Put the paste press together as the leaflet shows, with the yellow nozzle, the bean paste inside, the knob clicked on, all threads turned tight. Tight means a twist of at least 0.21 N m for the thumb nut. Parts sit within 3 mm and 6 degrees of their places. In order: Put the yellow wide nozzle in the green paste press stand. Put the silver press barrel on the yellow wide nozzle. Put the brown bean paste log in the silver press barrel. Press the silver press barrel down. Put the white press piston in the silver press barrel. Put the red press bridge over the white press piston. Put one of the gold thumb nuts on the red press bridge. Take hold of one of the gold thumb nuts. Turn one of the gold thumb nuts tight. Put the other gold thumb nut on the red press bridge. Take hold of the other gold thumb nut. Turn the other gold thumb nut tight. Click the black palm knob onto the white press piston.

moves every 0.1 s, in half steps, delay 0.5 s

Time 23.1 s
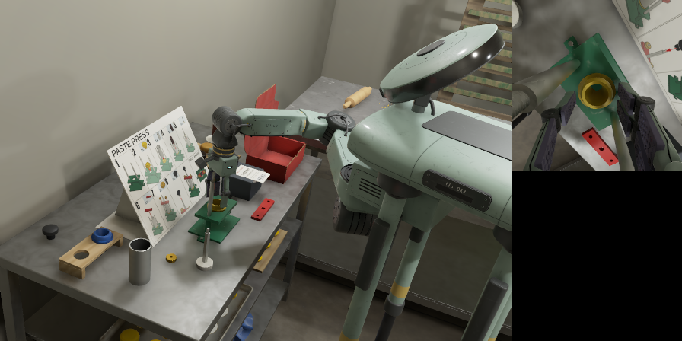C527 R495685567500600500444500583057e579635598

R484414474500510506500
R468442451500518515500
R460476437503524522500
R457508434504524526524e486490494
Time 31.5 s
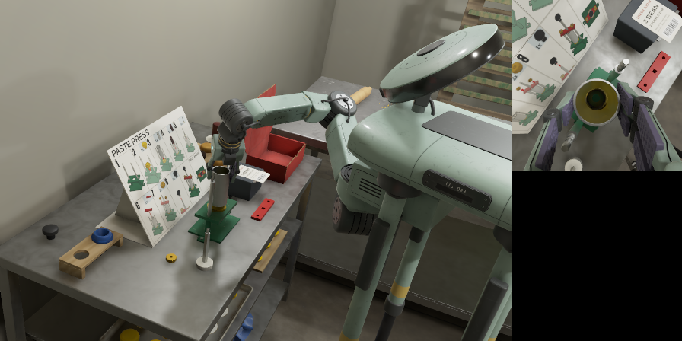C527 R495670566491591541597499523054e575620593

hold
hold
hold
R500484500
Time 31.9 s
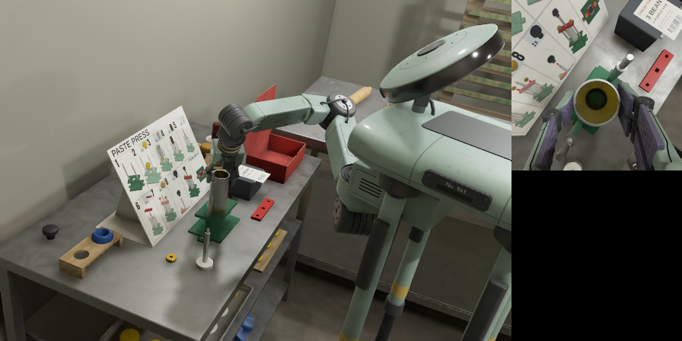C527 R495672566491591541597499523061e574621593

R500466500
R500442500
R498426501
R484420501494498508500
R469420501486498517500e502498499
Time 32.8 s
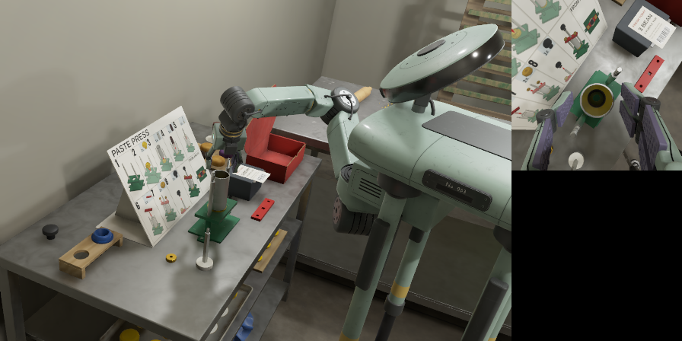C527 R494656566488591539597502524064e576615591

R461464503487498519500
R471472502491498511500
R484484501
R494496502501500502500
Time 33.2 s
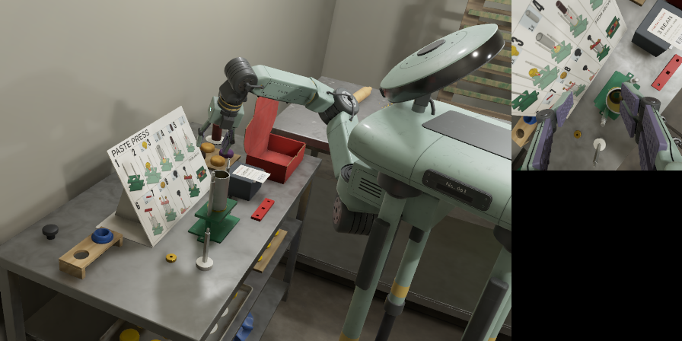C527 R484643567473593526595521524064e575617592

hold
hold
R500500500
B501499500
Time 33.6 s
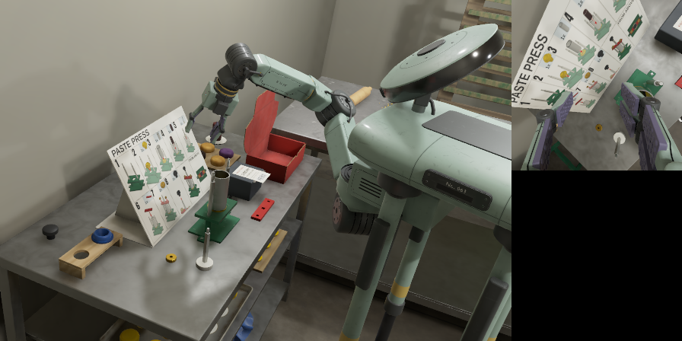C527 R478637568465592519592531523064e573618592

B503496500
B506492500
B508488500
B510484500
B512481500
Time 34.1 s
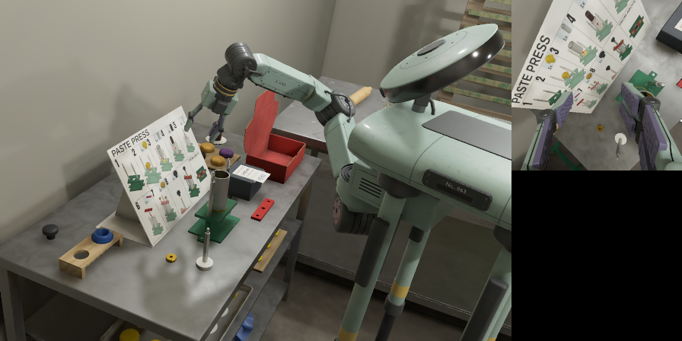C527 R478637568464591520592531523064e573618592

B515478500
B517476500
B519472500
B520470500
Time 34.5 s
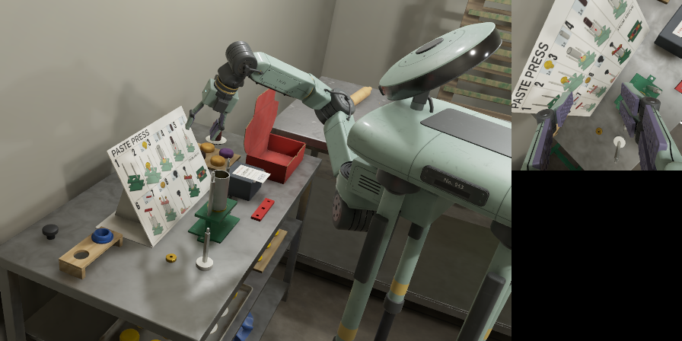C527 R478637574464591520592531523064e574618598

B521468500
B523465500
B525463501
B527460501
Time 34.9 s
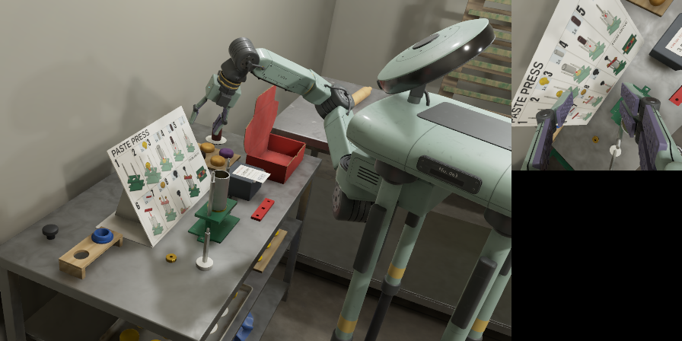C527 R480637586465591520592531523064e575618611

B528459500
B528458500
B529457500
B530455500
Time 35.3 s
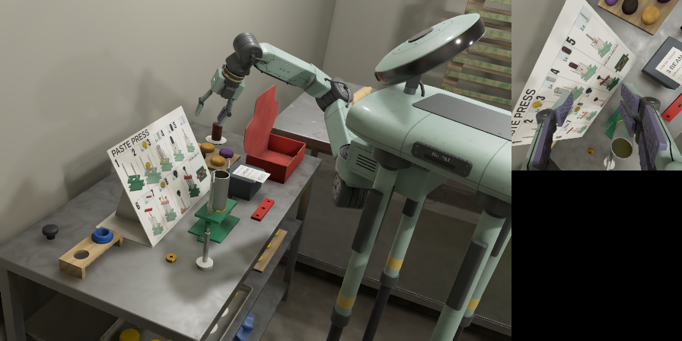C527 R482637604464591520592531523064e578618628

B530454500
B530455500
B530455500
B531454500
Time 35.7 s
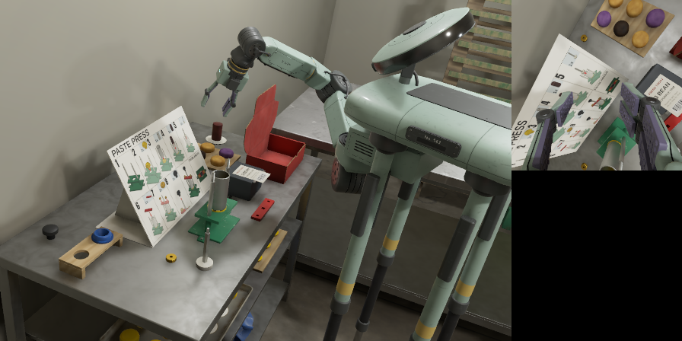C527 R485637625464591520592531523064e580618649

B530455501
B530456501
B529457500
B529457500
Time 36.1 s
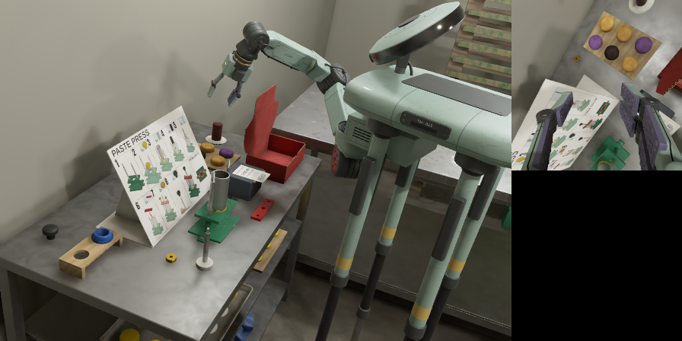C527 R488637648464591520592531523064e583618673

B527458500
B526460500
B525463500
B523466500
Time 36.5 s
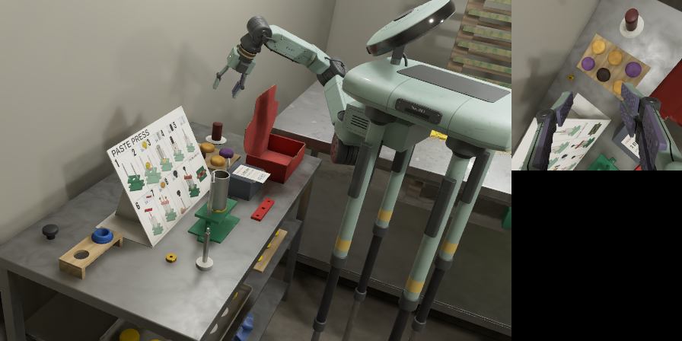C527 R490637671464591520592531523064e586618696

B522468500
B520471500
B518473500
B516475500
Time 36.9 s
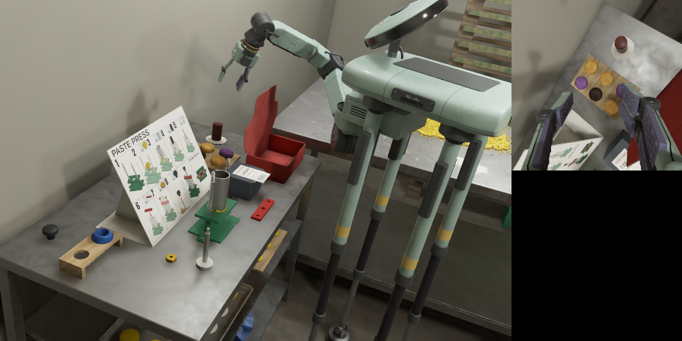C527 R493637692464591520592531523064e589618716

B514479500
B512482500
B510485500
B508488500
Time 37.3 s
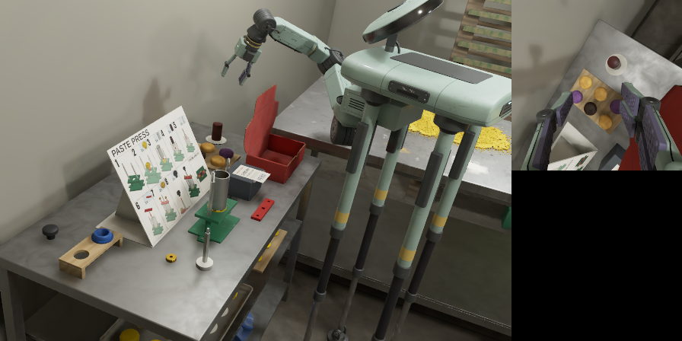C527 R495637707464591520592531523064e591618732

B505492500
B503496500
hold
hold
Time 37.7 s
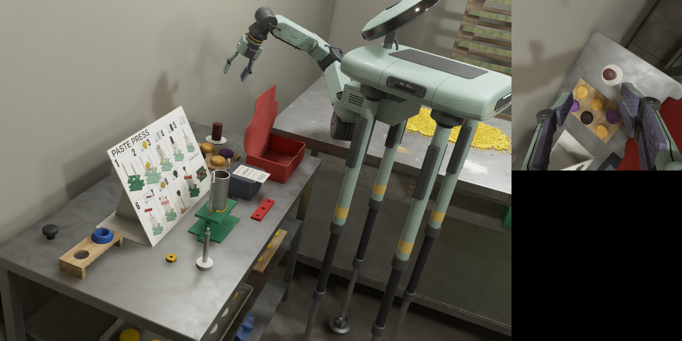C527 R496637717464591520592531523064e592618742

hold
hold
hold
R496518501499500498500
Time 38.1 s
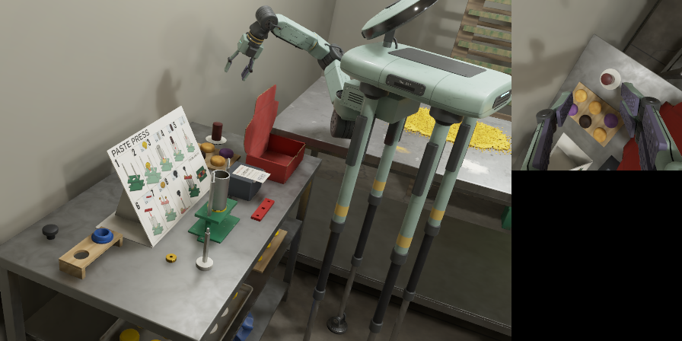C527 R497637720464591520592531523064e592618744

R490538503496500495500
R481566508493502490500
R478586511492502488500
R474598510492502488500
R474606510492504486500
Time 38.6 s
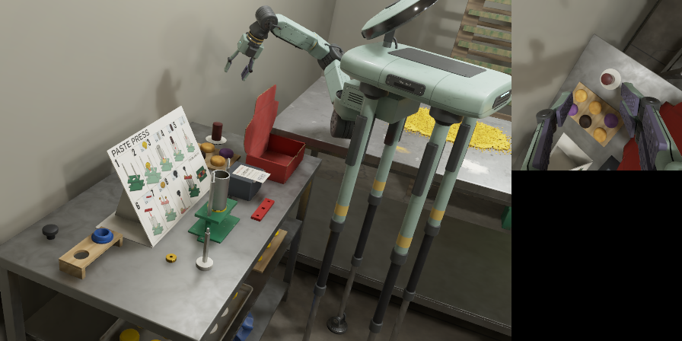C527 R497637720464591520592531523064e592619744

R474606510488504481500e458550506
R476606509484504474500e446552502
R478602509483502472500e444546496
R481592508486502475500e452540494
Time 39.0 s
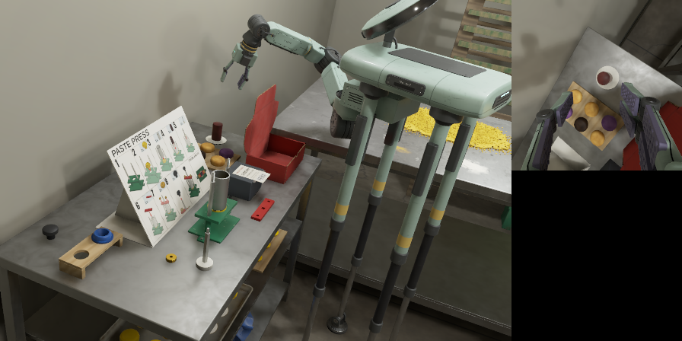C527 R493652721472595516595525521064e587625746

R487572506490502482500e463536494
R492550502495502491500
R496526501
R498508501500500500500
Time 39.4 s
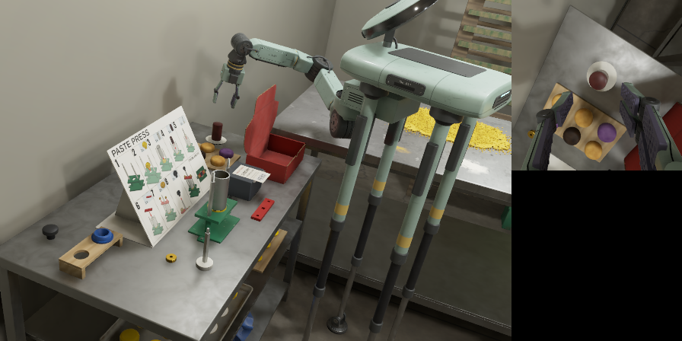C527 R487675723488599506598510516064e577636747

hold
hold
R500508500
R498518501
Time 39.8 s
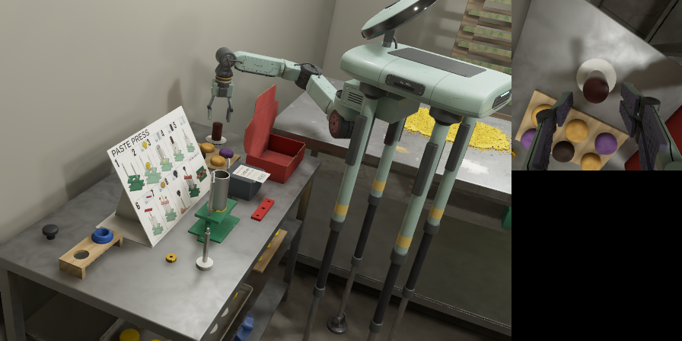C527 R485689724500600500599500515064e572641746

R498522501
R500520500
R500512500
R500506500
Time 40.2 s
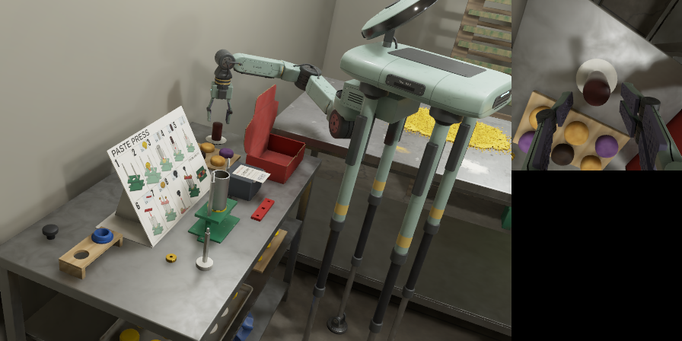C527 R484690725500600500599500515064e572642746

R500502500
hold
hold
R500500500500500500471
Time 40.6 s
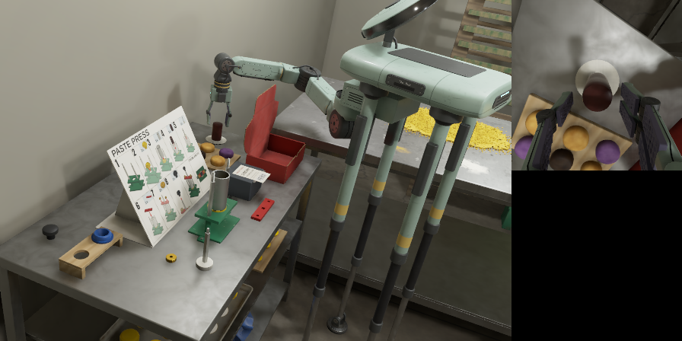C527 R484694725500600500599500515064e572644746

hold
hold
hold
hold
hold
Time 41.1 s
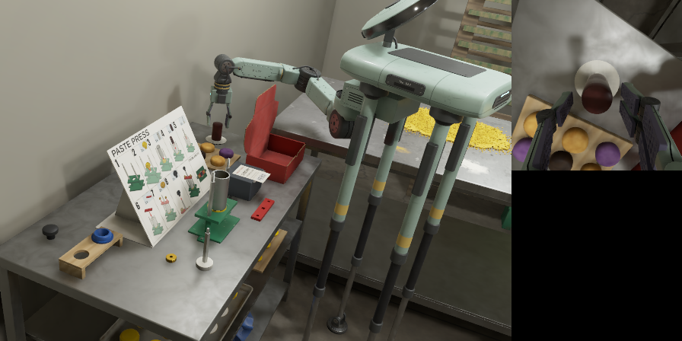C527 R484695725500600500599500515064e572644746

hold
hold
R500500500500500500497
hold
